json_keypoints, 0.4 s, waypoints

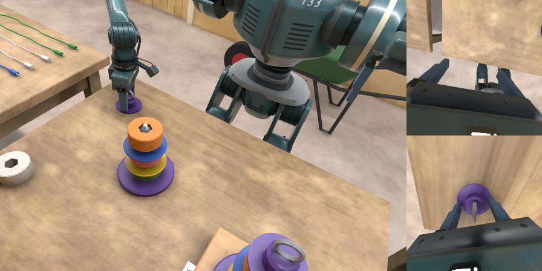R 325 -324 21, 0 0 -100, 91 42 0, 63. L 303 280 303, 0 0 -100, 0 -100 0, 110. Base. Camera 814 147 567, -65 -27 -71, -50 86 14
{"right": {"points": [325.3, -323.7, 141.4, 287.6, -341.7, 21.4, 363.1, -306.3, 21.4]}, "left": {"points": [302.7, 279.6, 423.0, 302.8, 214.6, 303.0, 302.7, 344.6, 303.0]}, "base": [0.0, 0.0, 0.000]}

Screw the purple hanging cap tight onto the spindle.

{"right": {"points": [325.7, -323.8, 141.0, 314.4, -329.2, 21.0, 336.7, -318.8, 21.0]}, "left": {"points": [302.7, 279.7, 423.0, 302.8, 214.7, 303.0, 302.7, 344.7, 303.0]}, "base": [-0.1, 0.0, 0.000]}
